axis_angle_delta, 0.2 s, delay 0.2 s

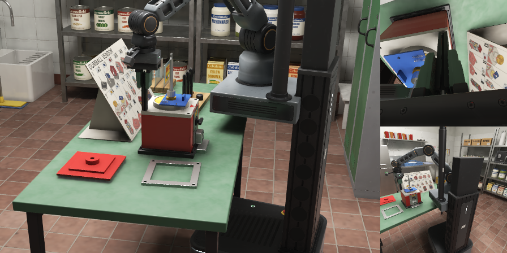R 307 461 238, 0 0 -100, 98 18 0, 16. Base. Camera -375 1891 718, 32 -87 -37, -94 -35 2

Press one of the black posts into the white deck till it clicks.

position: 0.0 0.0 -1.2; gripper: 0.0
base: 0.0 0.0 0.0
